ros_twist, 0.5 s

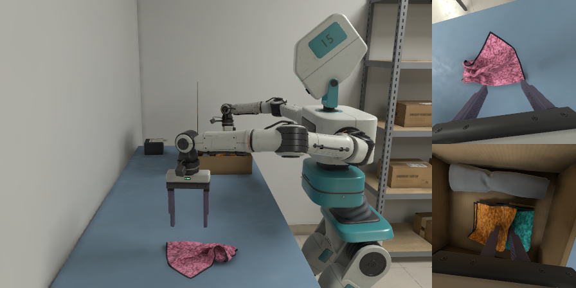R 413 -639 42, 0 17 -99, 2 -99 -17, 26. L 584 313 91, 0 0 -100, 100 -7 0, 91. Base. Camera 527 1413 611, -2 -97 -24, -100 2 0

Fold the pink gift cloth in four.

right_twist: {linear: {x: 0.000, y: -0.036, z: 0.011}, angular: {x: -0.15, y: -0.01, z: 0.00}}
right_gripper: {position: 0.029}
left_twist: {linear: {x: 0.000, y: 0.000, z: 0.000}, angular: {x: 0.00, y: 0.00, z: 0.00}}
left_gripper: {position: 0.091}
cmd_vel: {linear: {x: 0.000, y: 0.000}, angular: {z: 0.000}}
